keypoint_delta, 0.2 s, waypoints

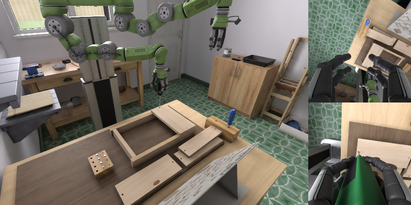R 33 477 957, 1 100 -2, 70 -2 -72, 19, tips 20 -17 144, 18 18 145, -18 16 145, -18 -17 145. L 332 184 886, 0 100 0, -52 0 -85, 42, tips 18 29 147, 18 -29 147, -18 -29 146, -18 28 146. Base. Camera 700, -1 52 86, 100 1 0

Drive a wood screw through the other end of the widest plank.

R498518499509500491488501512t498536476i500447457m500449458r504552458 L502501499496500497501500505t500500500i500499500m500500500r500500500 B500500500
